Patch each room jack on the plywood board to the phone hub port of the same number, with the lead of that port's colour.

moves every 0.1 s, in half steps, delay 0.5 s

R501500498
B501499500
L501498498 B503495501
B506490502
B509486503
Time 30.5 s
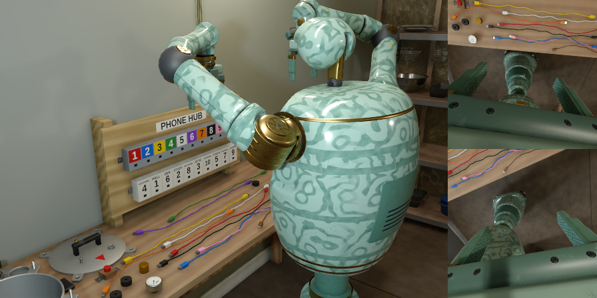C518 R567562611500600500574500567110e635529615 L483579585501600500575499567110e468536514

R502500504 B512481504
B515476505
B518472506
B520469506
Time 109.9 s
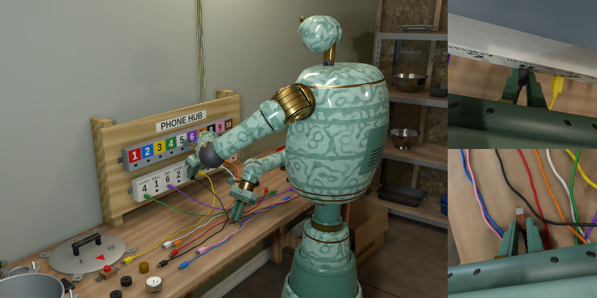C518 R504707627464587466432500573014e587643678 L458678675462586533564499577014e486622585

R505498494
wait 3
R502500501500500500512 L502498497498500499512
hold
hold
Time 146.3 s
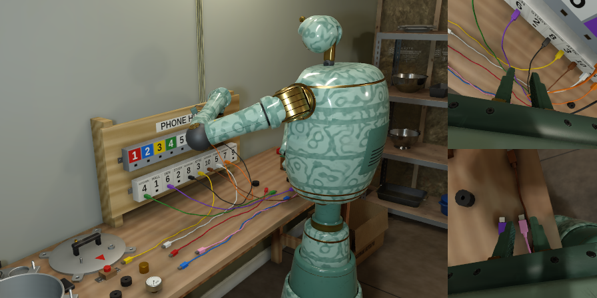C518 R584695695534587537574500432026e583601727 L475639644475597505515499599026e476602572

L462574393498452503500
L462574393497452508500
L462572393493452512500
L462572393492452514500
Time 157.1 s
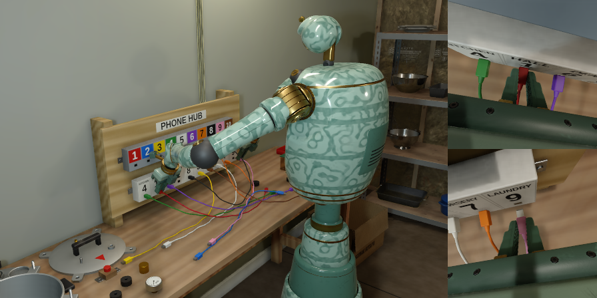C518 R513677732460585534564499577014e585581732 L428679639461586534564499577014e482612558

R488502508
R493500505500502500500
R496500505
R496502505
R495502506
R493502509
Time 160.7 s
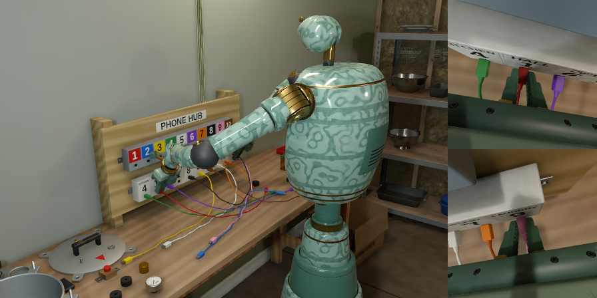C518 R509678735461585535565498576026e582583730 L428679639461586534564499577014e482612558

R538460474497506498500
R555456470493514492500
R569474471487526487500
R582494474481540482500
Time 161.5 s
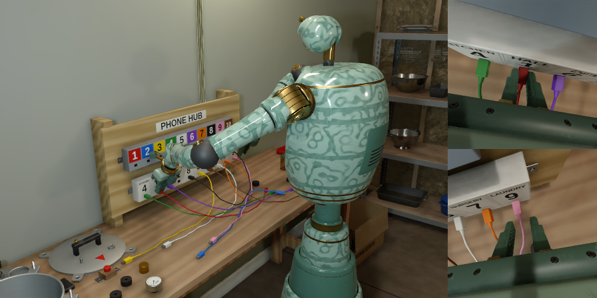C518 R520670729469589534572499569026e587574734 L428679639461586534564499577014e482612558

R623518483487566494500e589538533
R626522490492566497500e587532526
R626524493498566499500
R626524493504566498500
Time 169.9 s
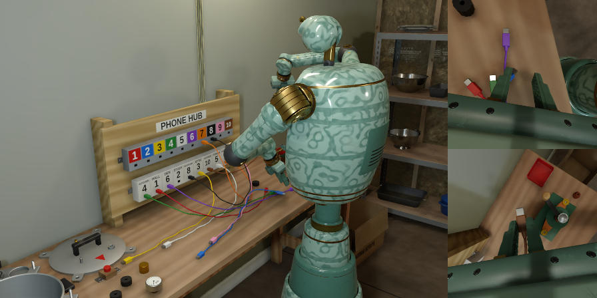C518 R569615781496591542600500509014e641556742 L564693686544588517540498408034e508630615

L491524508486500512500
L495530503494500508500
L497528500
L500522500
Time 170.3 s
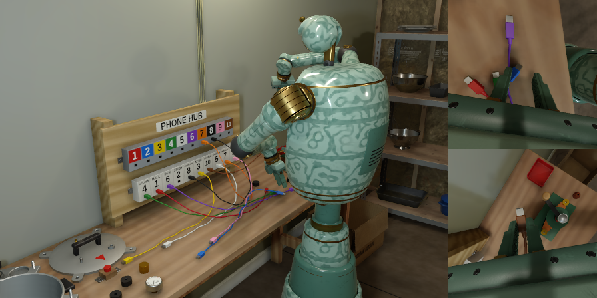C518 R569615781496591542600500509014e641556742 L562698689533594497538484409034e518625628

L501512498500500500500
hold
hold
hold
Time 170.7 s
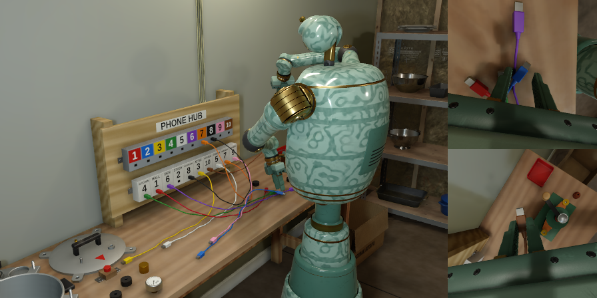C518 R569615781496591542600500509014e641556742 L560704691526596487539477411034e527625633

hold
L498502496498500499491
L498496496
L498496496
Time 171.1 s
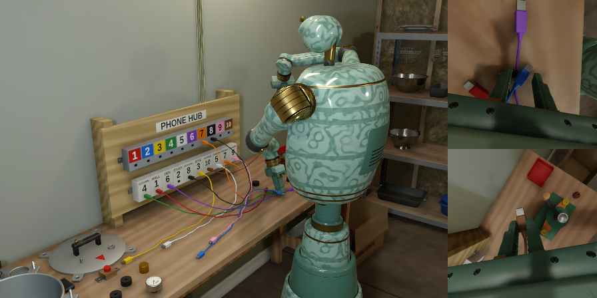C518 R569615781496591542600500509014e641556742 L561705691526596488539478411034e528625633

hold
L500500497
L501504498
L500506500
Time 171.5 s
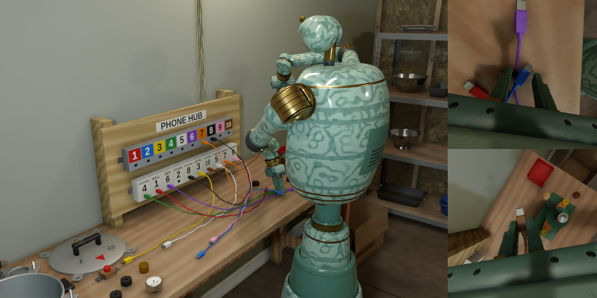C518 R569615781496591542600500509014e641556742 L561705691526596487539478411025e527625633

L500506500
hold
hold
hold
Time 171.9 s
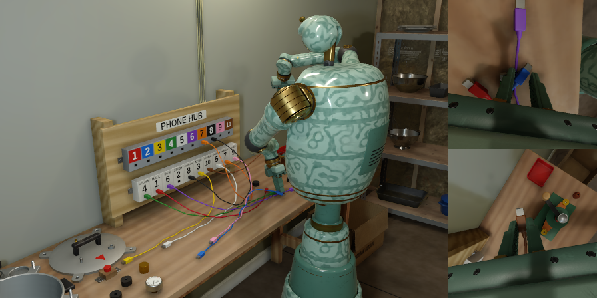C518 R569615781496591542600500509014e641556742 L560705690526596487539477411025e527625633

L501500498502502501500
L501500498506506502500
L500500497510514500500
L498500499514520501500
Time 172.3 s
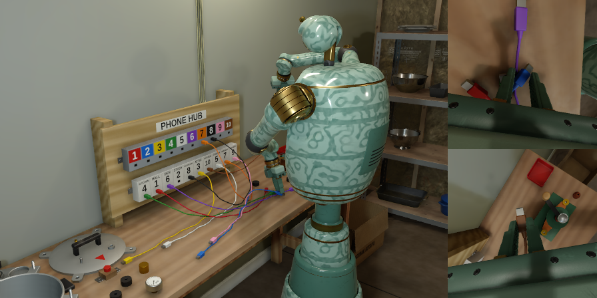C518 R569615781496591542600500509014e641556742 L560706690526596487539477411025e528625633

L498500499518526499500
L500500497521530499500
L500500497520528498500
L501498498517522498500
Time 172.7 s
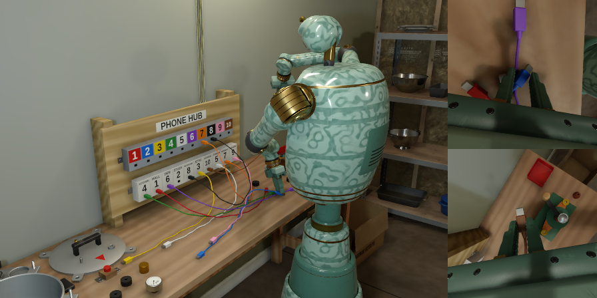C518 R569615781496591542600500509014e641556742 L561706690525596489537480409025e526626632

L501498498512516497500
L501500498508510499500
hold
hold
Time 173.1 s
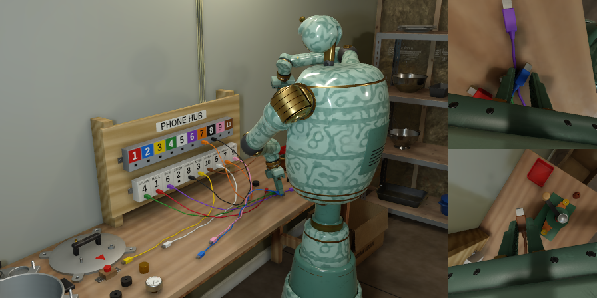C518 R569615781496591542600500509014e641556742 L560706690524597497518493402025e521628628

hold
L498500499500500500475
hold
hold
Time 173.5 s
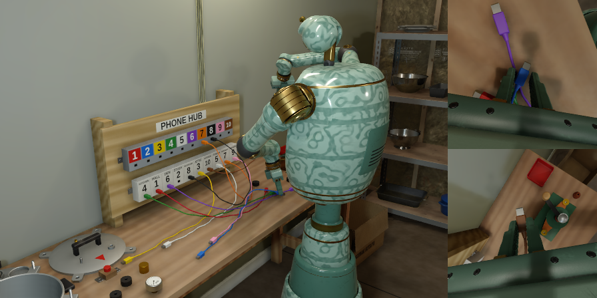C518 R569615781496591542600500509014e641556742 L560706690525597503507501400025e519628626

hold
hold
hold
hold
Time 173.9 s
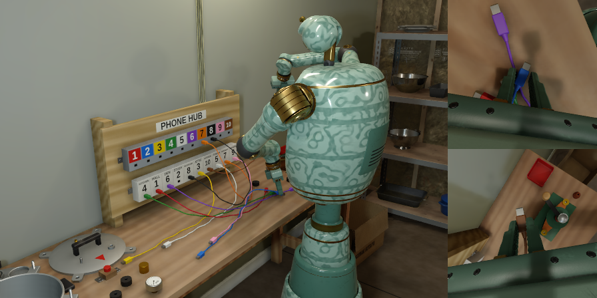C518 R569615781496591542600500509014e641556742 L560706690525597503507501400015e519628626

hold
L502486497500496500500
L504470495500492500500
R501498498 L503446492500484497500
L502424488501474496500e447474489
L485418470501462496500
L466424453501452493500
L444434435502444491500
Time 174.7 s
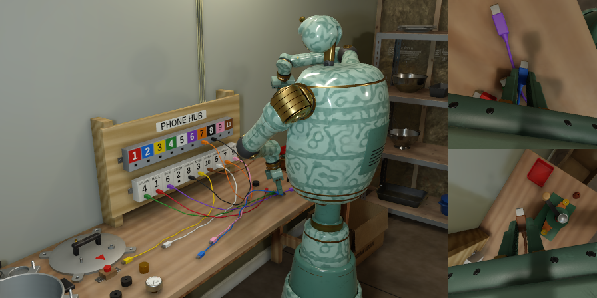C518 R569615781496591542600500509014e641556742 L560704690524597504509501400015e517628625

L426444423502438491500
L418450414503434492500
L415452414505432494500
L413454420505432494500
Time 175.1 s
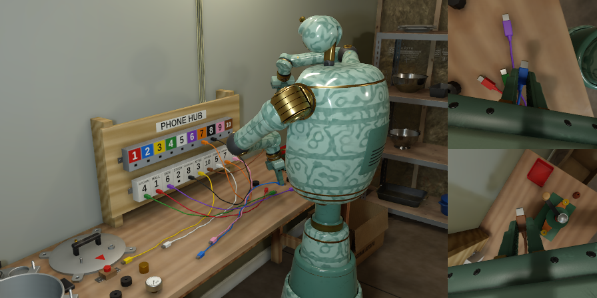C518 R569615781496591542600500509014e641556742 L559689686525596511531502405015e503623618

L409460425505432494500
L399472440505432497500
L389484453507432498500
L380494468508434499500
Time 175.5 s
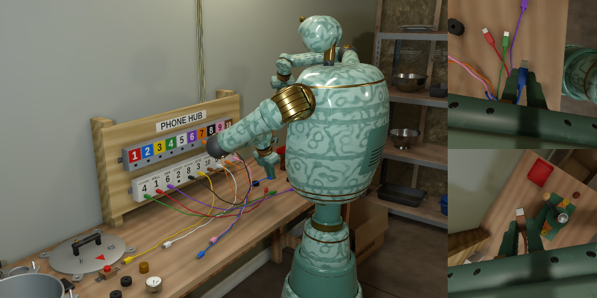C518 R569615781496591542600500509014e641556742 L543677669522594525570502429015e486618594

L374502479507434501500
L369506485507434501500
L368508487508432503500
L369510491509432505500
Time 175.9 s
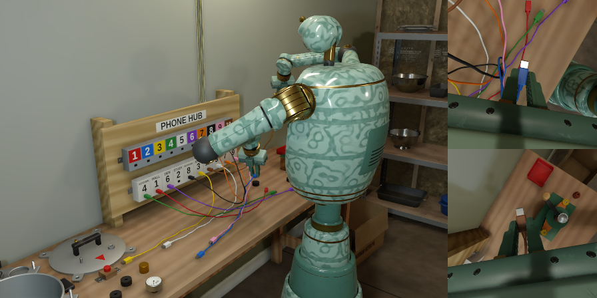C518 R569615781496591542600500509014e641556742 L522670655510592538596501471015e480613569

L374514497506434505500
L384522510506440505500
L399526521505446507500
L416526525503456505500
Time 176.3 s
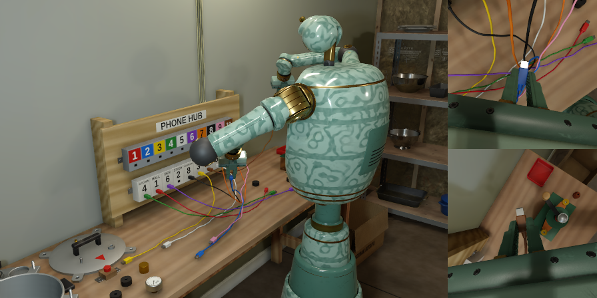C518 R569615781496591542600500509014e641556742 L495670651490590543598501520015e481610557

L433520526502468504500
L453512524502482504500
L471506520500492503500
L487500513
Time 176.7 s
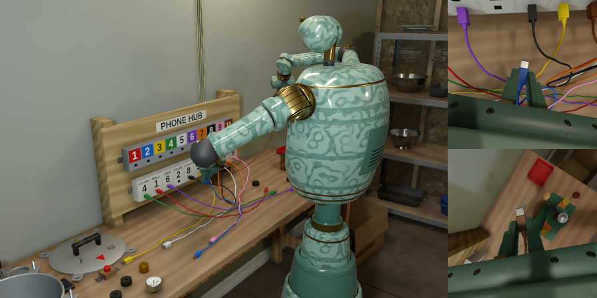C518 R569615781496591542600500509014e641556742 L469674651469587538578501562014e482613560

hold
hold
L501500498
hold
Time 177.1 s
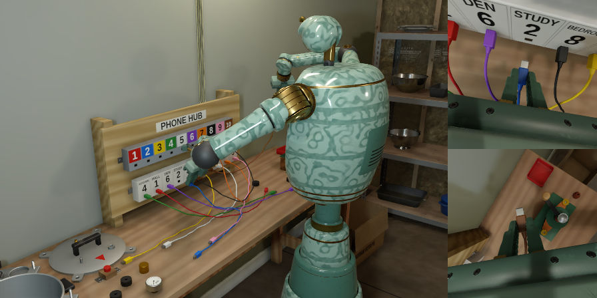C518 R569615781496591542600500509014e641556742 L456678656460586531564502577014e482616568

hold
hold
L495498506
L487500513
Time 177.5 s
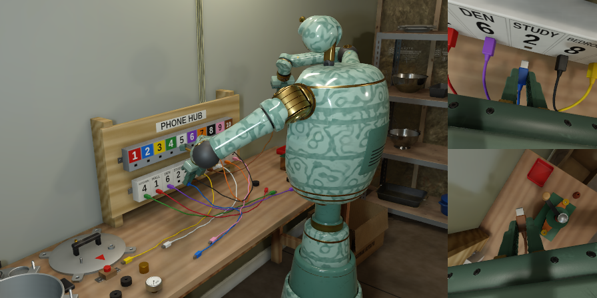C518 R569615781496591542600500509014e641556742 L455678657459586531563502577014e482616569

L483500515503500500500
L484500513
L487500510
L490502510
L491502508
L491500508
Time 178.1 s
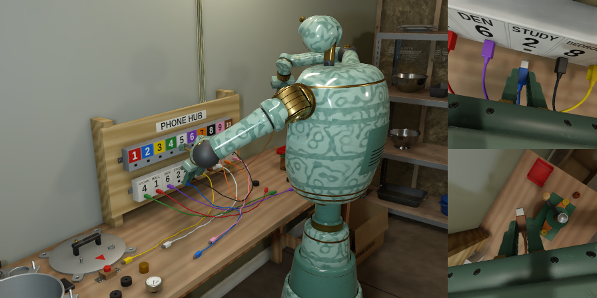C518 R569615781496591542600500509014e641556742 L453678659459586531563502577014e482616571

L488500508
L486498512
L483498512
L482500513
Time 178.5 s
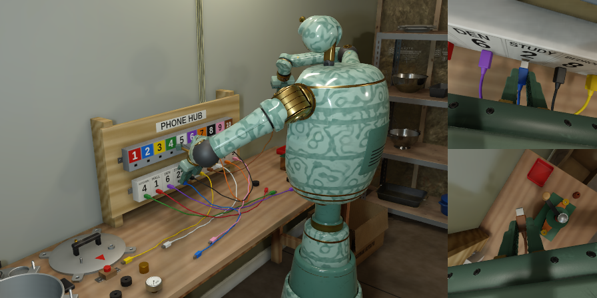C518 R569615781496591542600500509014e641556742 L451679661460586532563501577014e482616573

L479500517
L476500517
R495502503500500500500 L476500517
hold
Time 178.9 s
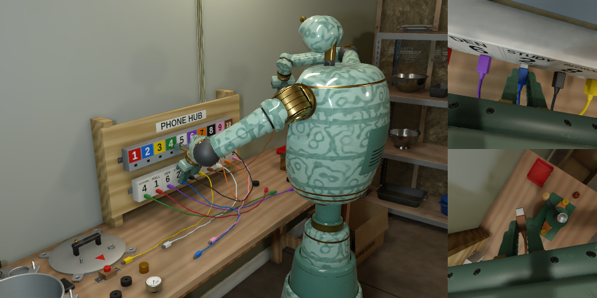C518 R569614780496591542600500509014e641556742 L449679662460586531564501577014e482616575

hold
L492500504e498496499
L501500498
L502500497
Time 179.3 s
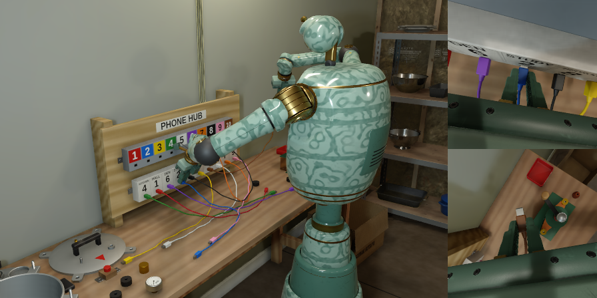C518 R570614780496591542600500509014e641556742 L449679663461587531564501577014e482616576

hold
hold
hold
R500500500
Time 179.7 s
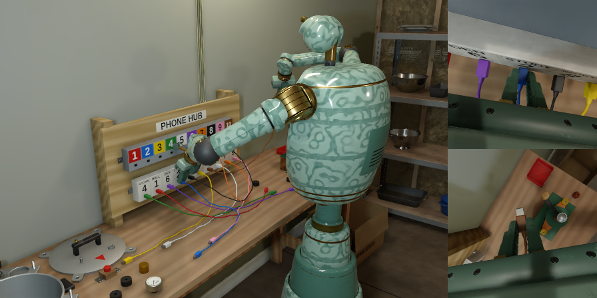C518 R569614781496591542600500509014e641556742 L448679663461586531564501577014e481615576

hold
L501500498500498500512
hold
L501498498
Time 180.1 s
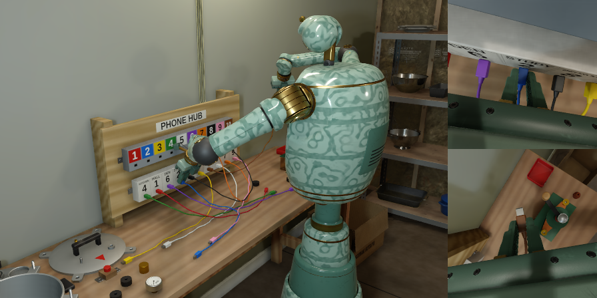C518 R569615781496591542600500509014e641556742 L448679663460586532564501577014e481615575

hold
L501498498
L507490495
L516478487
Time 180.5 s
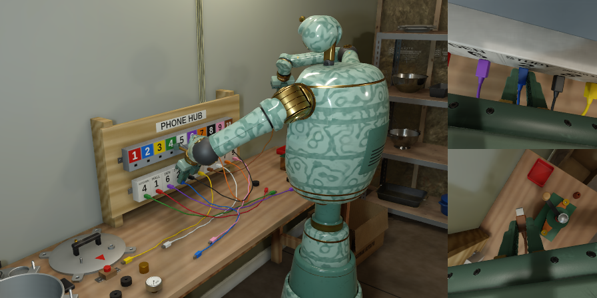C518 R569615781496591542600500509014e641556742 L448679663460586532563501577026e482616575

L528462471500494500500
L540454453500486500500
L548470436500470500500
L551492420498454499500
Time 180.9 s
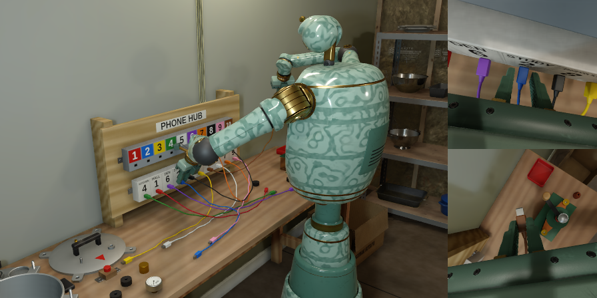C518 R569615781496591542600500509014e641556742 L449678662459586532563501578026e482615574

L555506406498442499500e511510460
L559510394501436498500e514512460
L557516387500432500500e517514460
L551524385498430499500
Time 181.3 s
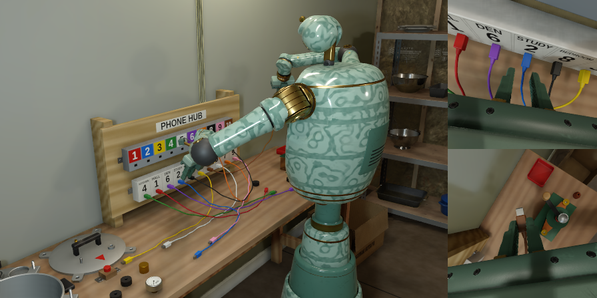C518 R569615781496591542600500509014e641556742 L457670653456586527554501584026e481614566

L547530384498430499500
L543534386500434500500
L533528411500448500500
L526520439500462500500e542538467
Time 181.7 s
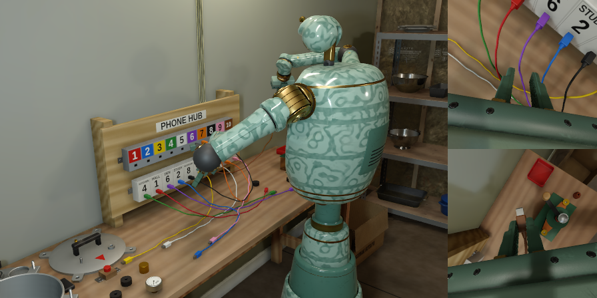C518 R569615781496591542600500509014e641557742 L469672632449586506513500599026e484616557

L521516455500470500500e578574463
L517518452498470499500e601584463
L517524447500466500500e608576471
L520538442500458500500e615572481
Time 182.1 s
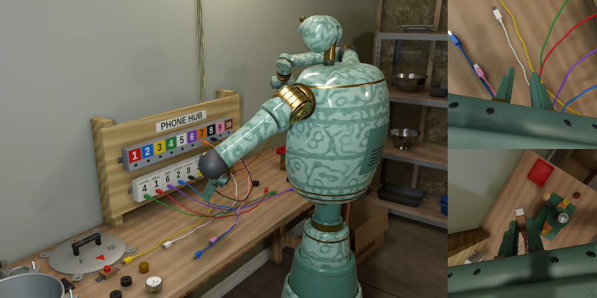C518 R569615781496591542600500509014e641556742 L477679610452586484468500595026e489618549

L520552442499454502500e609564495
L516556457499458502500e583546508
L511548473500468500500e556530514
L507534485500480500500e534518515
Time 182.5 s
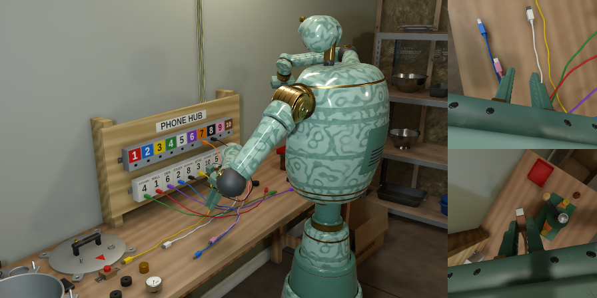C518 R569615781496591542600500509014e641556742 L481683600458587474447499585026e507633542

L505520494499488502500e521512509
L501508498e508506506
hold
hold
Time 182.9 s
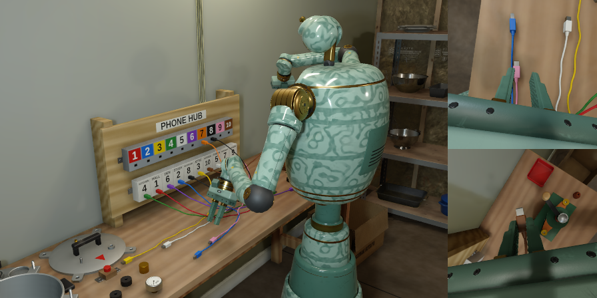C518 R569615781496591542600500509014e641556742 L485693590468587463424500565026e525643542

L498506499500498500500
L497514498500494500500e509506507
L497526498501490498500e517512514
L498534496501490498500e519512515
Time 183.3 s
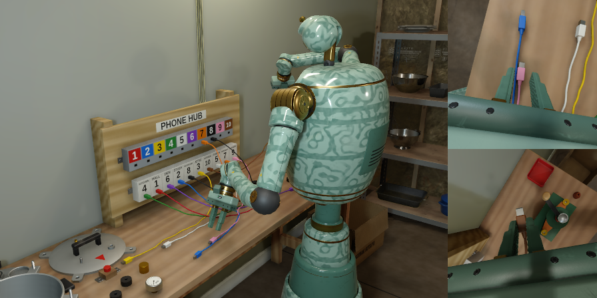C518 R569615781496591542600500509014e641556742 L485696589469586460421500561026e528645543

L498534496500494500500e514508511
L498528499e509506507
L500522500e506504505
L502518501e506504505
hold
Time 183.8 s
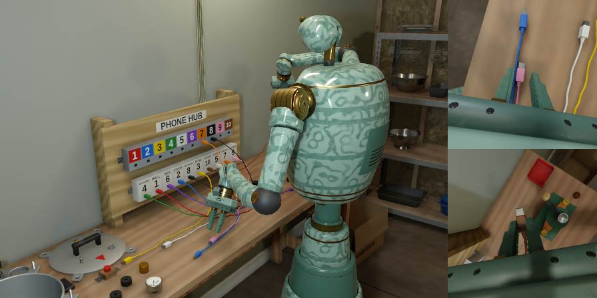C518 R569615781496591542600500509014e641556742 L485700589472587459418500557026e530647546

hold
hold
hold
L500500500500500500474
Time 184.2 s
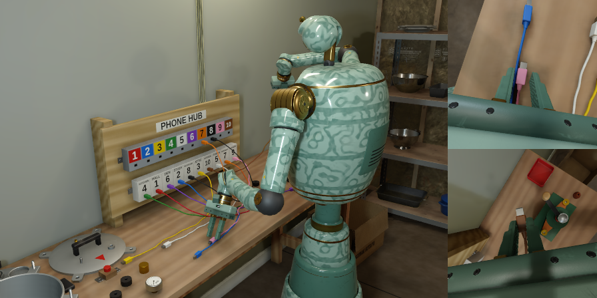C518 R569615781496591542600500509014e641556742 L484706588472587458417500556026e532648548

hold
hold
hold
hold
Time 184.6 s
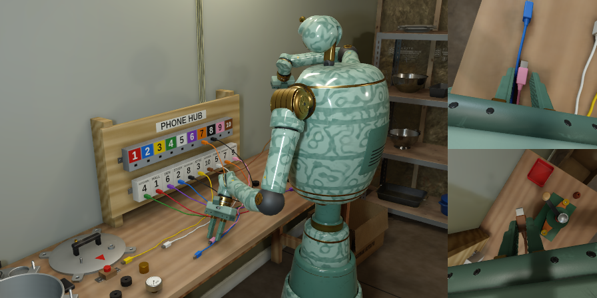C518 R569615781496591542600500509014e641556742 L484707588472587458417500556026e532648548

hold
hold
hold
L500488500500502500500e513504500
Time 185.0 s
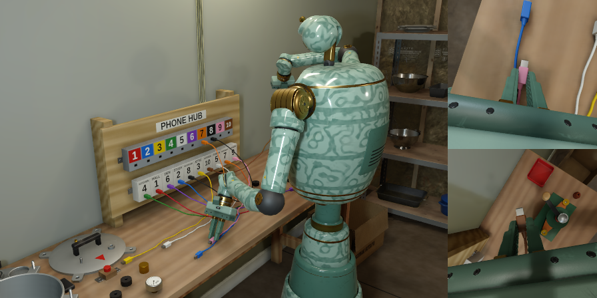C518 R569615781496591542600500509014e641556742 L484707589472587458417500556015e532648548

L500470500500504500500e518504499
L503446502501510498500
L504426511502520497500
L509424527508532493500
L514432544512542489500e494496495
L518442561514550483500e480498502
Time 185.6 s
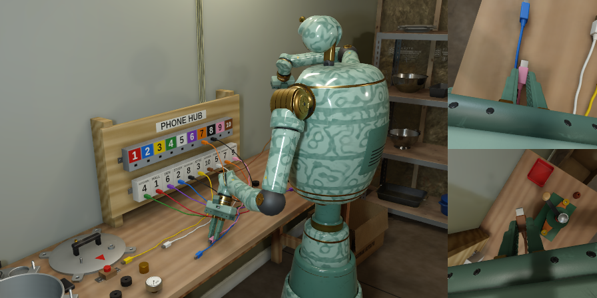C518 R569615781496591542600500509014e641557742 L484704589472587459418500557015e534649548

L521448573516556477500e476502517
L525448581513560474500e480510538
L527444585509562476500e487516564
L527440588505558484500e448502559
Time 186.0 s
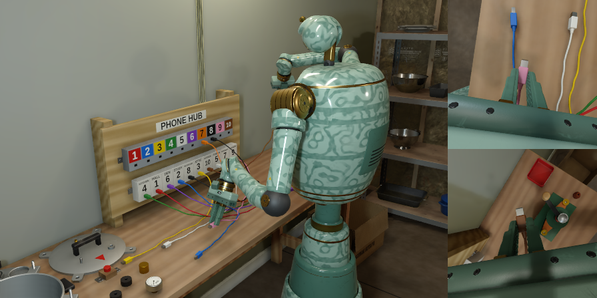C518 R569615781496591542600500509014e641556742 L486689594468590471432500574015e536648546

L529440589503554490500e373462532
L529438589501552493500e325426530
L530434591499550492500e331406558
L532430595499546494500e365404587
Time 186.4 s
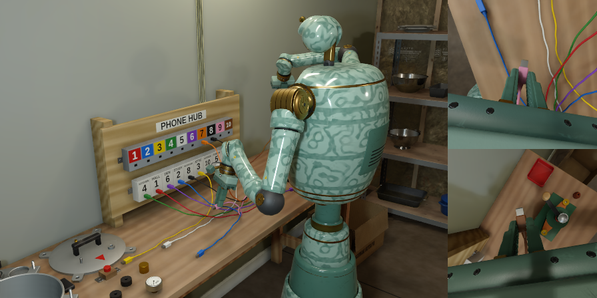C518 R569615781496591542600500509014e641556742 L491678611477597492470501595015e532650554

L534428599500544497500e397404604
L533430603500542497500e423406613
L529432608500538500500e448408617
L526438612502534504500e470412614
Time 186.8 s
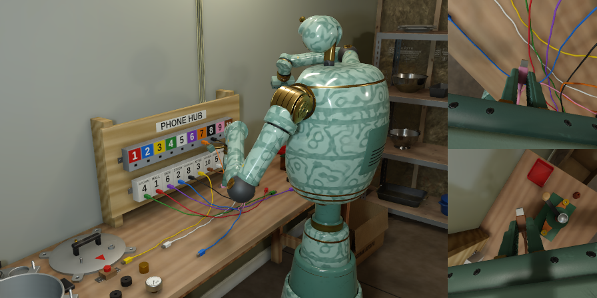C518 R569615781496591542600500509014e641556742 L497664631480598501509500600015e501638564

L523444618507530508500e490420609
L516454625510524510500e513452602
L509464630513522516500e538488597
L498482634517518521500e558520585
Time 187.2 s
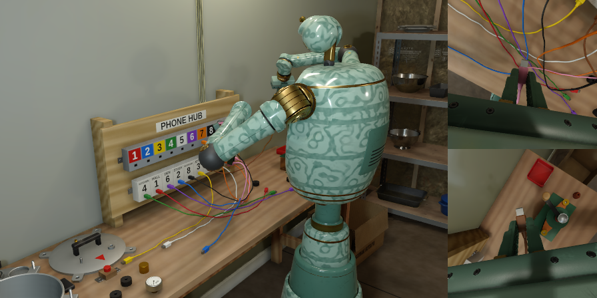C518 R569615781496591542600500509014e641556742 L503649653481598506540502592015e484617587

L488500634521514525500
L481514620521508525500
L476518604521506522500e552526541
L475516577516504515500e534514527
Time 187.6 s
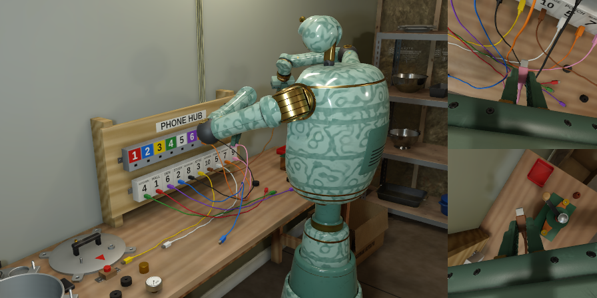C518 R569615781496591542600500509014e641557742 L507639679475596515557502582015e486606610

L477508545511502509500
L484502520
L492500507
hold
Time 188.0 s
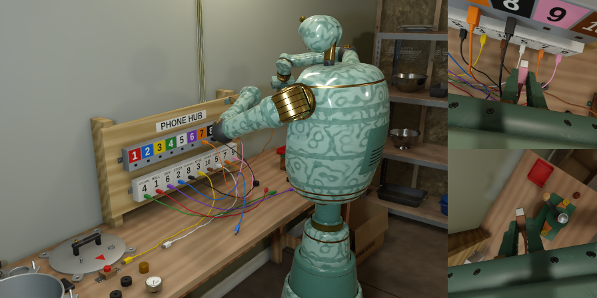C518 R569615781496591542600500509014e641556742 L503641704462588528563502578015e499612623

hold
hold
hold
L498500499
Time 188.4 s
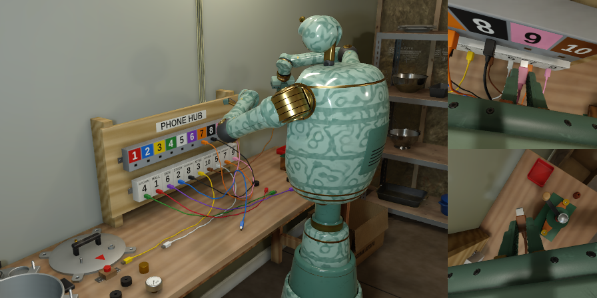C518 R569615781496591542600500509014e641556742 L500642711459585533564501577015e501612625

L493502505496500502500
L488502511495502503500
L487502513495504503500
L486504512495504503500
L488502508
